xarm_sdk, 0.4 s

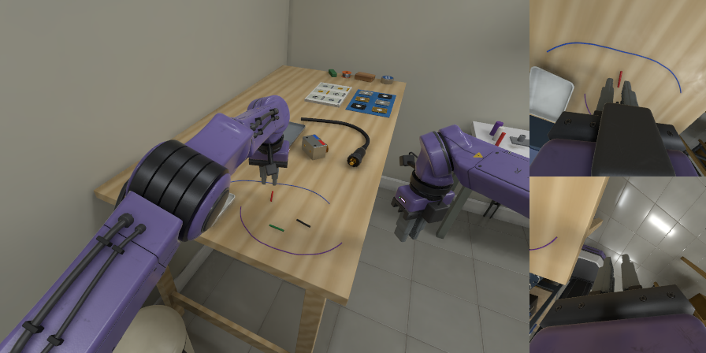R 612 -152 63, -1 0 -100, 53 -85 0, 18. L 704 188 65, 20 3 -98, 16 -99 0, 18. Camera 134 25 531, 76 23 -61, 30 -96 0
right.set_servo_cartesian([611.8, -151.6, 63.4, -179.7, 0.3, 31.7])
right.set_gripper_position(163)
left.set_servo_cartesian([703.8, 187.9, 65.4, -180.0, -11.5, 9.2])
left.set_gripper_position(163)

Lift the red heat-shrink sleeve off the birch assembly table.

right.set_servo_cartesian([622.3, -154.3, 51.1, -179.8, -0.2, 28.2])
left.set_servo_cartesian([710.9, 182.4, 54.6, -180.1, -11.8, 9.3])
